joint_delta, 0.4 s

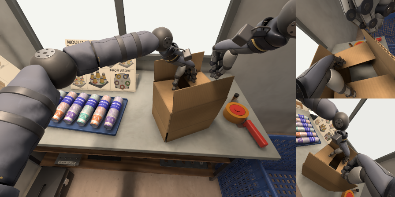R joints 93 56 -65 117 80 -83 36, 502 -185 1129, 3 0 -100, 91 42 3, 0, tips 15 42 124, 21 52 126, 5 50 125, -13 51 122, -28 53 109. L joints 94 7 -92 66 100 -54 4, 596 -118 1010, -14 -8 -99, -57 82 1, 90, tips 15 5 125, 21 -100 125, 4 -99 125, -13 -100 122, -28 -99 105. Torso joints 676. Base. Head 4 46. Camera 130 5 1389, 70 4 -72, 6 -100 0

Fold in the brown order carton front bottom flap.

R466508487513469529504500t501504499i500497499m500499500r500500500l500500500 L494498501493504499492499t500498500m500501500r500500500l499498499 B500500500
